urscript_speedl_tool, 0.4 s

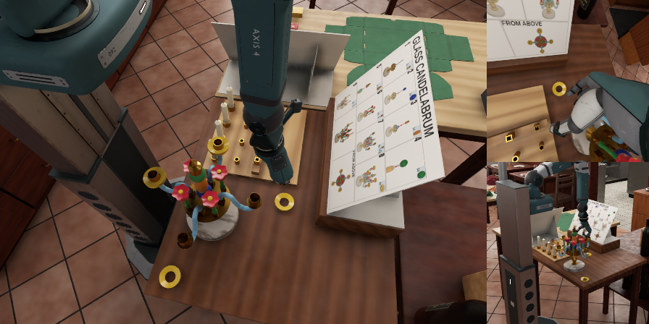R 47 633 370, -15 85 51, 40 53 -75, 47, tips 15 5 124, 15 89 126, 6 44 74. Base. Camera 799, -4 86 52, 100 5 0

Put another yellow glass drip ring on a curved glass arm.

speedl(in_tool([0.015, 0.105, 0.051, -0.49, -0.47, -1.13]), a=5)
rq_move(130)
set_thumb([0.000, 0.000, 0.000])
set_index([0.000, 0.000, 0.000])
set_middle([0.000, 0.000, 0.000])
set_base([0.000, 0.000, 0.000])
